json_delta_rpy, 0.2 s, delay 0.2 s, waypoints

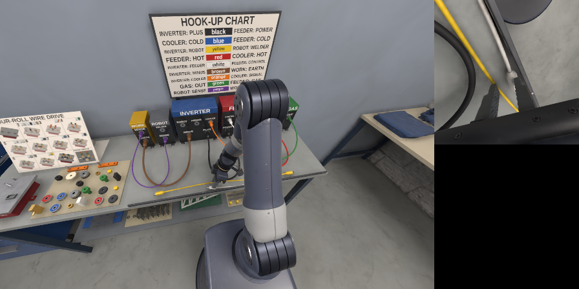R 371 108 29, -14 38 -91, -98 10 19, 27. Base. Head -8 48. Camera 17 142 719, 66 -9 -74, -14 -99 0

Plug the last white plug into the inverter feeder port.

{"arm": {"position": {"x": -4.6, "y": -0.6, "z": -10.0}, "rotation": {"roll": -1.6, "pitch": -10.4, "yaw": 0.1}, "grip": 0.00}, "base": {"forward": 0.4, "left": 0.0, "turn_left": 0.0}}
